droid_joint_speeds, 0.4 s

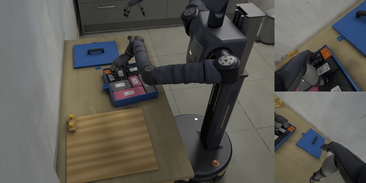R joints 64 122 -54 122 105 -57 6, 344 -491 263, 0 0 -100, 100 0 0, 96, tips 15 -12 123, 21 106 124, 4 106 125, -13 107 122, -28 104 102. L joints 75 -16 -92 75 39 -94 98, 484 -199 59, 0 0 -100, -99 -12 0, 62, tips 16 -8 124, 21 -85 126, 4 -85 125, -12 -85 122, -28 -83 110. Torso joints 599. Base. Camera 595 1012 1040, -13 -72 -69, -98 17 0

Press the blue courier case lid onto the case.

[-0.56, -0.46, 0.33, 0.00, -0.99, -0.05, 1.46, 0.28, 0.001, 0.048, 0.003, 0.000, -0.048, 0.003, 0.000, -0.047, 0.000, 0.000, -0.048, 0.000, 0.002, -0.028, 0.014, 0.17, 0.24, 0.13, 0.13, 0.13, 0.00, -0.16, 0.64, -0.002, -0.041, 0.000, 0.000, 0.031, -0.001, 0.000, 0.031, 0.000, 0.000, 0.029, 0.000, 0.000, 0.026, 0.000, -0.001, 0.000, 0.000, 0.000]
